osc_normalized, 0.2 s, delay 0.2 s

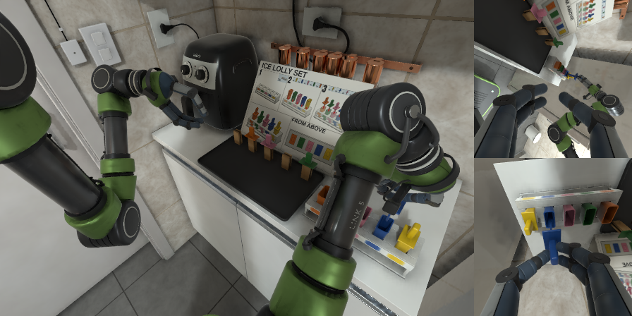R 619 -90 1112, 41 10 -91, -23 97 0, 6, tips 0 -10 144, 12 13 146, -12 12 147. L 384 309 1204, 51 -62 -60, 43 -43 80, 17, tips 0 18 145, 12 -17 147, -12 -17 147. Base. Camera 218 -169 1489, 36 66 -66, 83 -54 -9

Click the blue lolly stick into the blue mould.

[0.000, 0.000, 0.000, 0.000, 0.000, 0.000, 1.00, 0.000, 0.000, 0.000, 0.000, 0.000, 0.000, 0.000, -0.008, -0.007, 0.000, 0.000, 0.000, 0.000, 0.000, 0.000, 0.73, 0.000, 0.000, 0.000, 0.000, 0.000, 0.000, 0.000, 0.000, 0.000, 0.000, 0.000, 0.000]
